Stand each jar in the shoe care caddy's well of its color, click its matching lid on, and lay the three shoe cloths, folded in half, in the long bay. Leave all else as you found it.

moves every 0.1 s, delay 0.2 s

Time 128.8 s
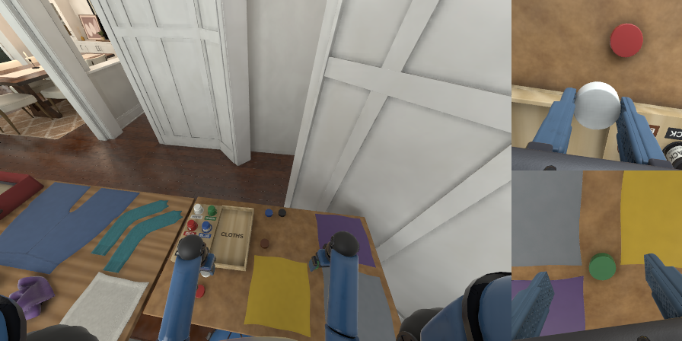C545 R565695301500600500400500497094e546659224 L446697302500600499401500515043e441659223

L482500546
L482501546
L482501546
L482500546
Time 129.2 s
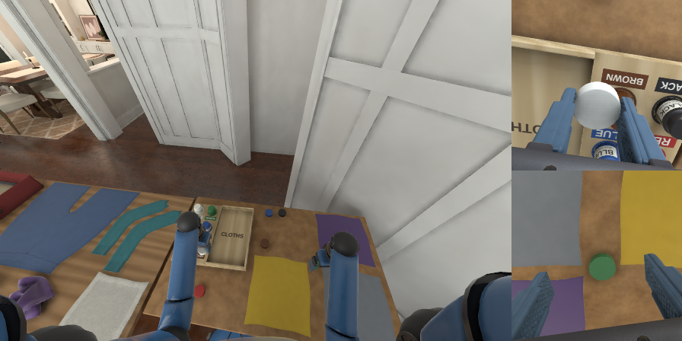C545 R565695301500600500400500497094e546659224 L438697324500600499401500515043e441659244

L482499546
L483500546
L483500546502500500500
L482500545
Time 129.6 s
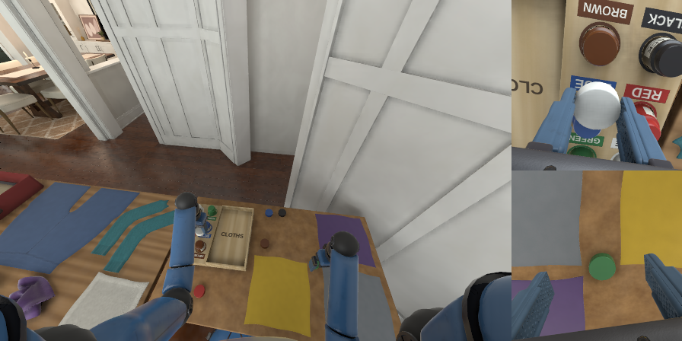C545 R565695301500600500400500497094e546659224 L430697345500600499401500515043e438655265

L483500543
L485499539
L487499533
L490500526
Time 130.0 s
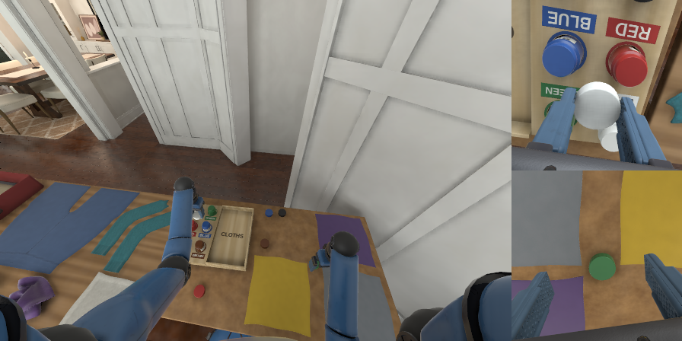C545 R565695301500600500400500497094e546659224 L422697365500600500401500515043e434645284

L493499518
L495499511
L498499504
L500499500500500500500
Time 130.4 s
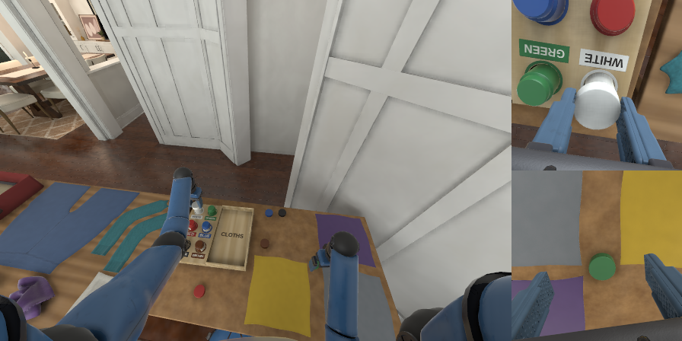C545 R565695301500600500400500497094e546659224 L418697378500600500401500515043e431634296

hold
hold
hold
L500501497
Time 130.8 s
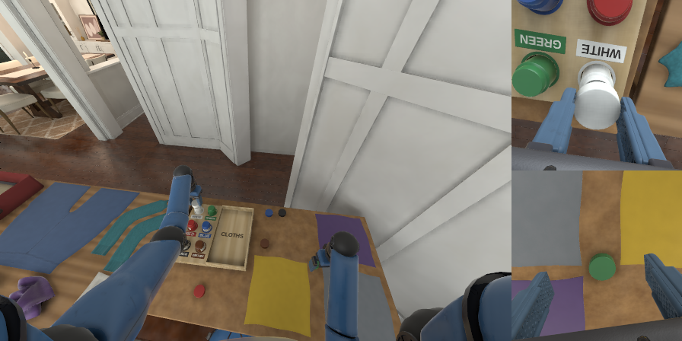C545 R565695301500600500400500497094e546659224 L417697381500600500401500515043e430632299

L500503497
L501504497
L501505497
L501505497
L500504497
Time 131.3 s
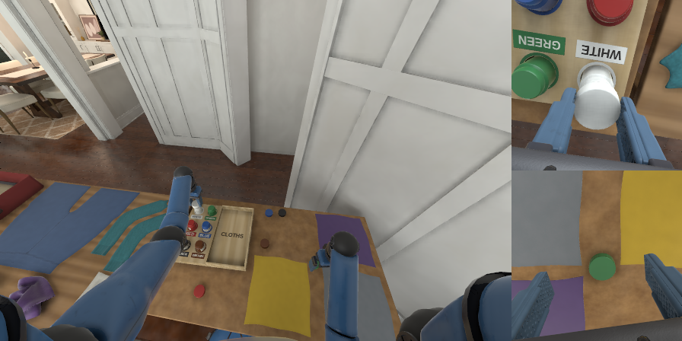C545 R565695301500600500400500497094e546659224 L417698381500600500401500515043e430632299

L500504497
L500505497
L501505497
L501504497
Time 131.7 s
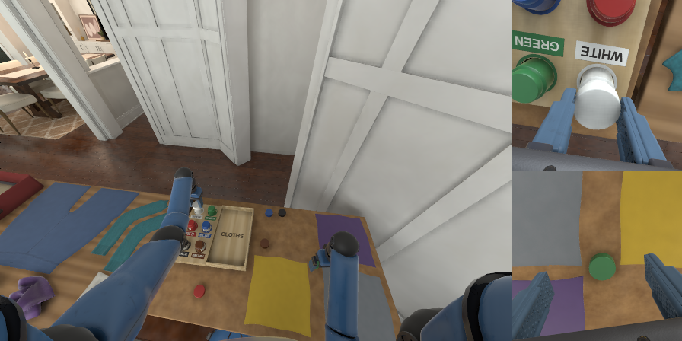C545 R565695301500600500400500497094e546659224 L417700380500600500401500515043e430632299

L501504496
L500505496
L500505496
L500504496
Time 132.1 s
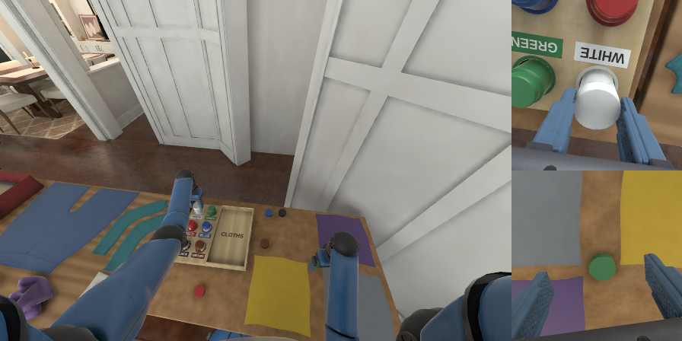C545 R565695301500600500400500497094e546659224 L417703381500600500401500515043e430631299

L501505496
L500499497
hold
L500500497
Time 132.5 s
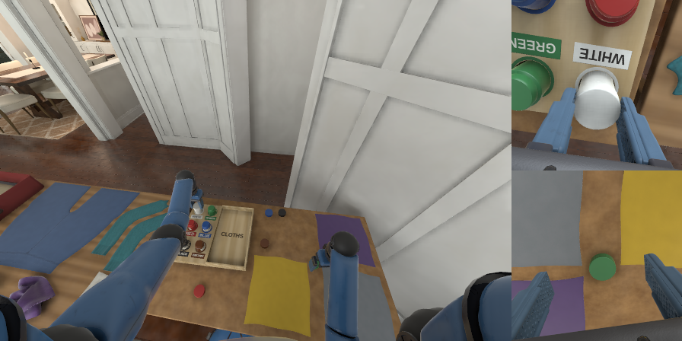C545 R565695301500600500400500497094e546659225 L417704381500600500401500515043e430631300

R500500499
hold
hold
hold
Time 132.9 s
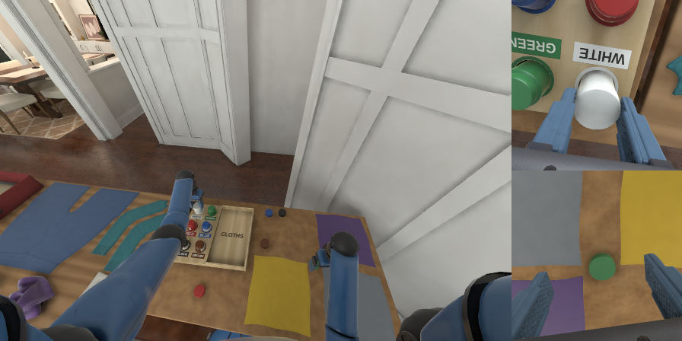C545 R565695301500600500400500497094e546659224 L417704381500600500401500515043e430631300

L501501496
L501503496
L501505496
L501506496
L501508496
L501510496
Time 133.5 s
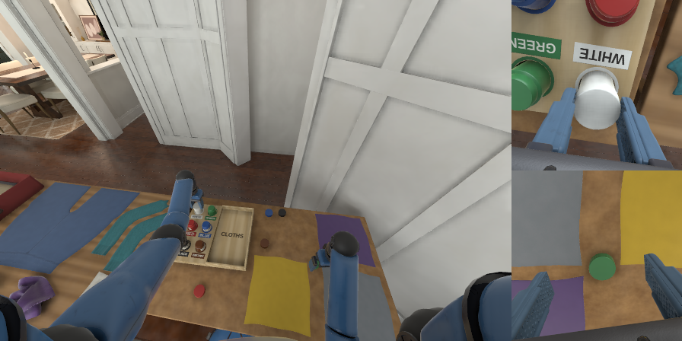C545 R565695301500600500400500497094e546659224 L417704381500600500401500515043e430631300

L500511496
L500513495
hold
hold
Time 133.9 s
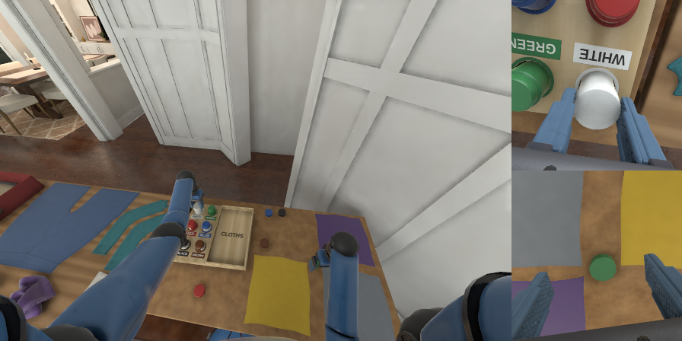C545 R565695302500600500400500497094e545659225 L416704382500600500401500515043e429630302

L501509496
L501504496
L501500496
L501496496
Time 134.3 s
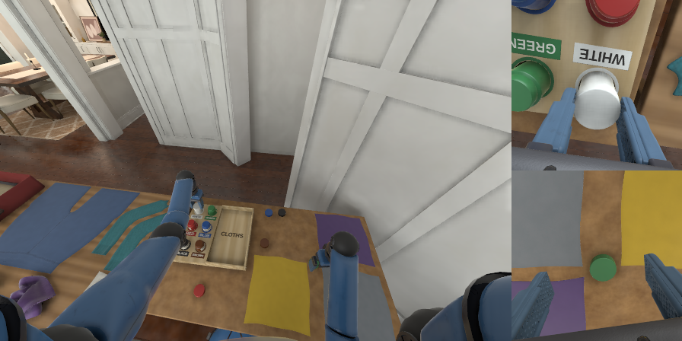C545 R565695302500600500400500497094e545659225 L416704382500600500401500515043e429630302

L501494497
L500493497
hold
hold
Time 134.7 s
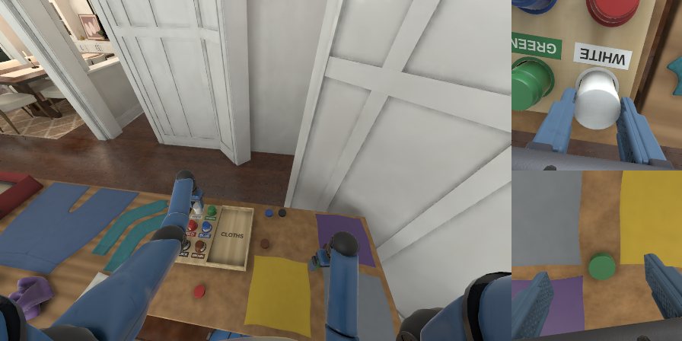C545 R565694301500600500400500497094e546659224 L417703380500600500401500515043e430631299

hold
hold
hold
hold
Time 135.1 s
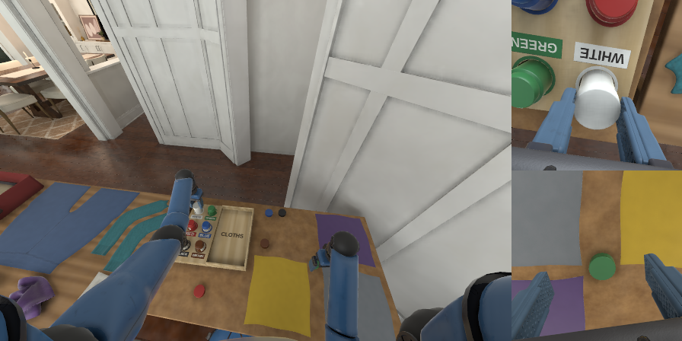C545 R565694301500600500400500497094e546659224 L417702381500600500401500515043e430631299

L501497496
hold
hold
hold
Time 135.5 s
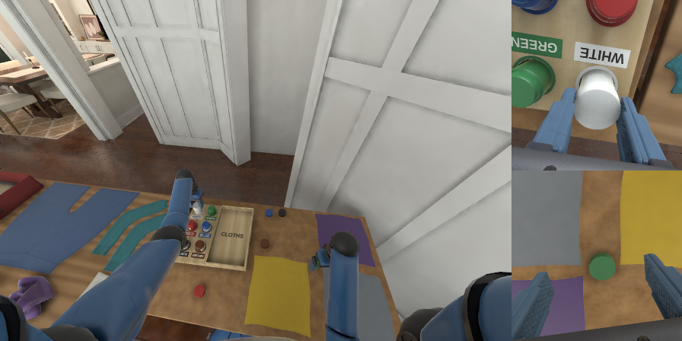C545 R565695301500600500400500497094e546659224 L417702380500600500401500515043e430631299

L500501497
L500502497
L501503497
L501502496500500500515
hold
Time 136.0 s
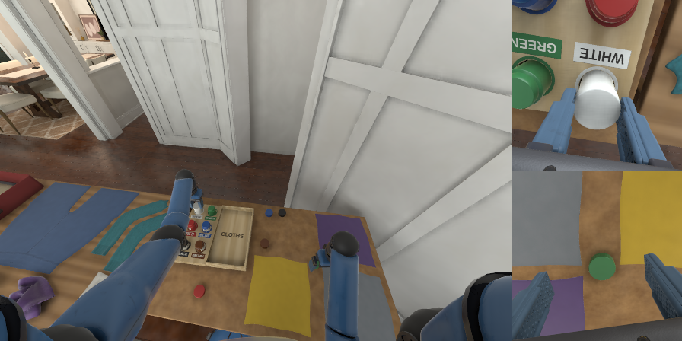C545 R565695301500600500400500497094e546659224 L417703380500600500401500515043e430631299

hold
hold
hold
hold
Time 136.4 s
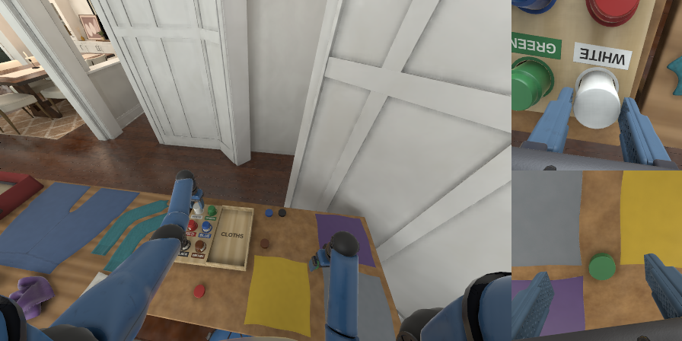C545 R565695301500600500400500497094e546659224 L417704381500600500401500515056e430631300

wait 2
L500493497
L501486495
L503483488
L505484478501500500504
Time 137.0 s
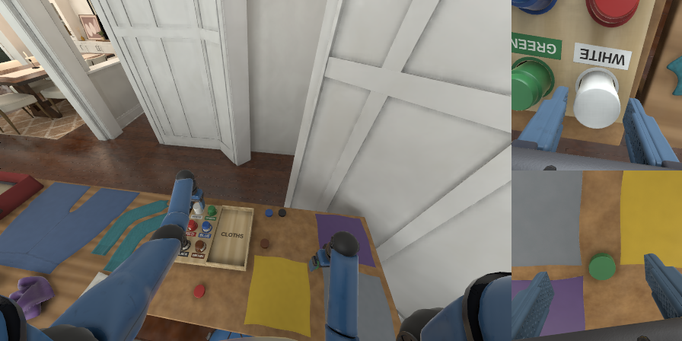C545 R565695301500600500400500497094e546659224 L417703380500600500401500515058e430631299

L508490466
L510496456
L511500450
L512501449
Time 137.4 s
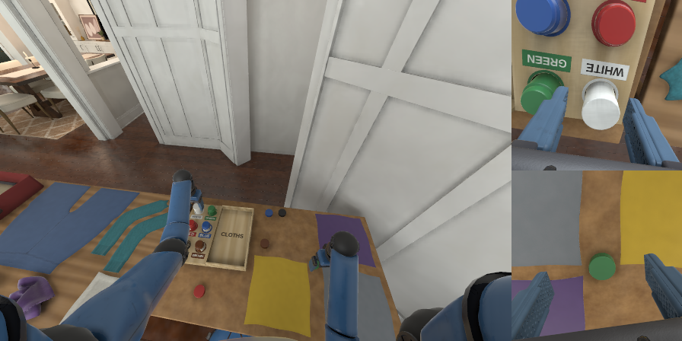C545 R565695301500600500400500497094e546659224 L419696372500600501401500515058e432640289

L512502448499500500500
L512502448
L513502447
L513501448
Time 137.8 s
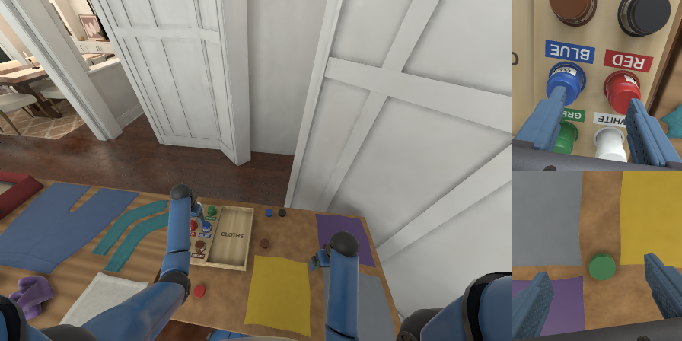C545 R565695301500600500400500497094e546659224 L423696351500600501401500515062e436653269

L512501448
L511502448
L512502448
L512501448
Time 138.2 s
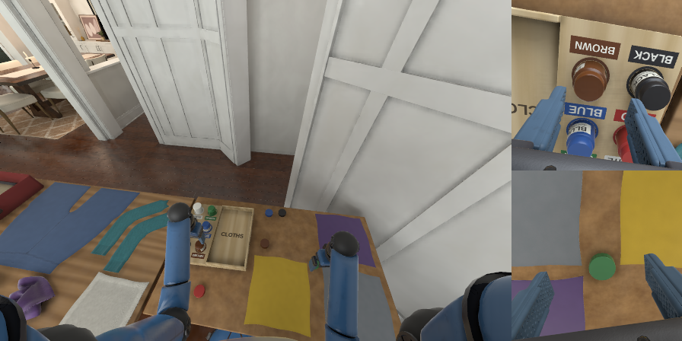C545 R565695301500600500400500497094e546659224 L429696328500600501401500515062e439659248

L512501448
L512502449
L511508450
L510516455
